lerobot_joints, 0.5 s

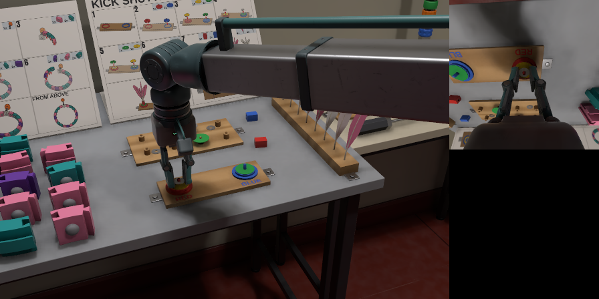R joints -35 80 183 148 0 -80 35, 691 444 36, 0 0 -100, 0 100 0, 20. Torso joints 691. Base. Camera -84 603 585, 81 -26 -53, -33 -94 -3
{"j1.pos": -34.7, "j2.pos": 79.9, "j3.pos": 183.3, "j4.pos": 148.2, "j5.pos": 0.0, "j6.pos": -79.9, "j7.pos": 34.6, "grip.pos": 21, "t1.pos": 691.4, "forward.pos": 0.0, "left.pos": 0.0, "turn_left.pos": 0.0}

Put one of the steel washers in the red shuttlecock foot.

{"j1.pos": -34.7, "j2.pos": 79.9, "j3.pos": 183.3, "j4.pos": 148.2, "j5.pos": 0.0, "j6.pos": -79.8, "j7.pos": 34.6, "grip.pos": 37, "t1.pos": 691.4, "forward.pos": -0.1, "left.pos": 0.0, "turn_left.pos": 0.0}
